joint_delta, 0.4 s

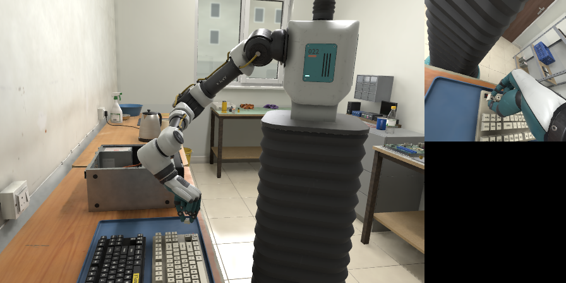R joints -21 51 106 85 -77 -90, 239 -345 75, 1 0 -100, -8 100 0, 4, tips 15 33 124, 16 58 125, 7 45 63, -10 43 56, -22 42 51. Torso joints 457. Base. Camera 1072 -59 529, -94 -25 -24, -26 97 3

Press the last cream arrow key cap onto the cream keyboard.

R595373463378279359496t503519493i503483493m500500500r500500500l500500500 B500500500
